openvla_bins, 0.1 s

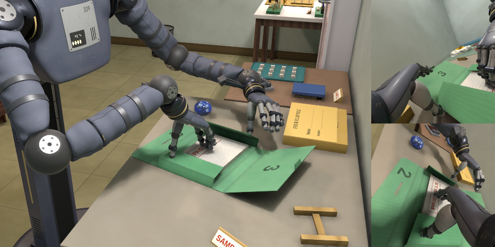R 8 70 1193, -4 93 38, 76 -22 61, 96, tips 15 -8 123, 21 106 124, 4 107 124, -13 107 122, -28 104 103. L 206 24 1222, -8 96 -26, -31 23 92, 96, tips 12 15 122, 21 -106 124, 4 -106 125, -12 -107 122, -28 -103 103. Base. Camera 1392, 0 -89 -45

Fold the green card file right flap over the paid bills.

128 128 128 128 128 128 255 128 128 128 128 128 128 128 128 128 128 128 128 128 128 128 126 129 126 128 128 128 255 129 127 129 128 128 128 128 128 128 128 128 128 128 128 128 128 128 128
